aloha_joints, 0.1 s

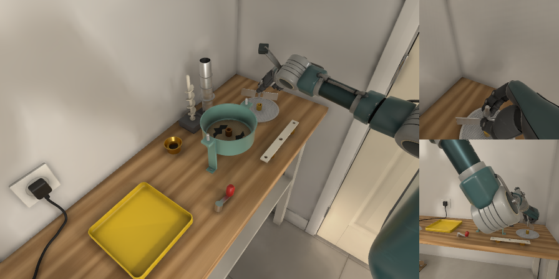R joints 6 30 -2 85 -4 -53 97, 582 -424 96, 55 15 -82, 27 -96 1, 9, tips 15 35 124, 24 58 125, 6 58 125, -10 43 56, -22 42 51. Torso joints 899. Base. Camera 122 220 640, 53 -46 -71, -69 -73 -4
[0.112, 0.529, -0.032, 1.483, -0.075, -0.932, 1.691, 0.09, 0.015, 0.035, 0.124, 0.024, 0.058, 0.125, 0.006, 0.058, 0.125, -0.010, 0.043, 0.056, -0.022, 0.042, 0.051, 0.899, 0.000, 0.000, 0.000]

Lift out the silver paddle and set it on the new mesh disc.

[0.115, 0.513, -0.042, 1.457, -0.116, -0.919, 1.698, 0.00, 0.016, 0.047, 0.120, 0.023, 0.052, 0.123, 0.006, 0.053, 0.123, -0.010, 0.044, 0.055, -0.021, 0.042, 0.051, 0.899, 0.000, 0.000, 0.000]
